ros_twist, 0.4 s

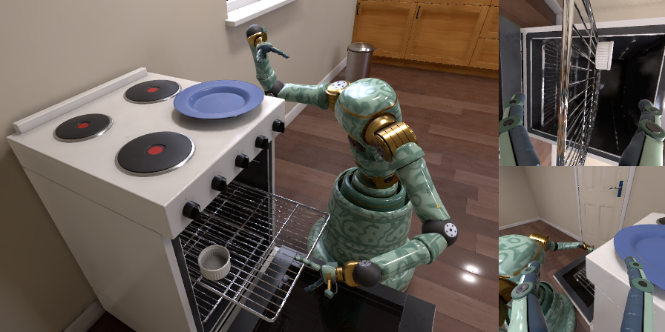R 366 -162 439, -7 97 -21, 100 7 0, 83, tips 0 -50 96, 0 49 97. L 451 351 19, 84 -45 -29, 22 -20 95, 83, tips 0 62 89, 0 -60 91. Camera 680 843 783, -17 -79 -59, -97 24 -5

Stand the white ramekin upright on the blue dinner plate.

right_twist: {linear: {x: 0.000, y: 0.000, z: 0.000}, angular: {x: 0.00, y: 0.00, z: 0.00}}
right_gripper: {position: 0.083}
right_thumb: {thumb_x: 0.000, thumb_y: 0.000, thumb_z: 0.000}
right_index: {index_x: 0.000, index_y: 0.000, index_z: 0.000}
left_twist: {linear: {x: 0.068, y: 0.001, z: 0.064}, angular: {x: 0.60, y: 0.12, z: -0.31}}
left_gripper: {position: 0.083}
left_thumb: {thumb_x: 0.000, thumb_y: -0.020, thumb_z: 0.015}
left_index: {index_x: 0.000, index_y: 0.000, index_z: 0.000}
